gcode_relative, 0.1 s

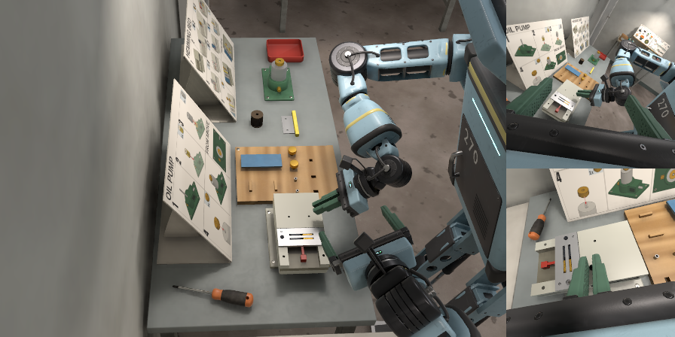R 434 -24 121, 77 -1 -64, 0 -100 1, 7. L 435 236 404, 15 -93 -32, -93 -25 28, 110. Base. Camera 667 791 1193, -5 -66 -75, -100 5 3

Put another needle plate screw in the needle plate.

T1 G91 G1 X-2.9 Y18.0 Z-3.0 A0.0 B0.0 C0.0 S0.0
